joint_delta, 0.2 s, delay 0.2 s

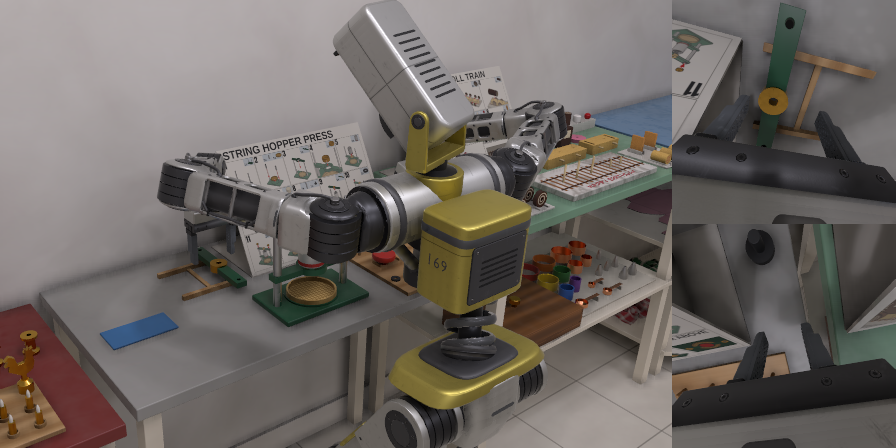R joints 109 68 -122 99 -95 60 33, 487 -377 76, 29 0 -96, -1 -100 0, 42. L joints 96 29 -110 73 100 -75 42, 539 177 59, 0 0 -100, 0 100 0, 83. Torso joints 325. Base. Camera -841 935 854, 71 -57 -42, -62 -79 3

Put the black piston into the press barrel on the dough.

R422380530318566456427500 B500500500
